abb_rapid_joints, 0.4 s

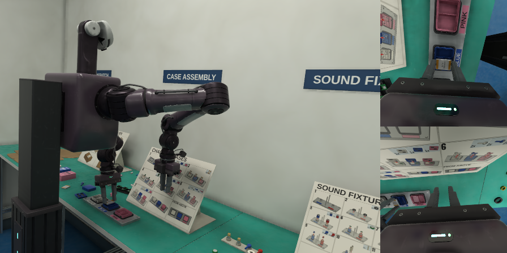R joints 107 53 -127 133 -66 -8 -15, 320 -201 149, 0 0 -100, 1 -100 0, 23. L joints 62 36 -110 127 -58 -39 80, 212 50 45, 0 -20 -98, -100 -1 0, 40. Torso joints 786. Base. Camera -439 -958 550, 76 64 -12, 65 -75 8
T_ROB_R: MoveAbsJ [106.7,52.7,-126.7,133.3,-66.1,-8.1,-14.8], vmax, fine, tool0;
T_ROB_R: g_MoveTo 23.1;
T_ROB_L: MoveAbsJ [61.7,36.1,-110.3,127.2,-57.9,-39.2,79.6], vmax, fine, tool0;
T_ROB_L: g_MoveTo 39.5;
Set_torso [786.3];
Set_base [0.0,0.0,0.0];

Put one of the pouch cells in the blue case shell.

T_ROB_L: MoveAbsJ [61.3,36.1,-110.5,126.5,-57.0,-39.4,78.6], vmax, fine, tool0;
T_ROB_L: g_MoveTo 44.5;
Set_base [-0.1,-0.1,0.0];
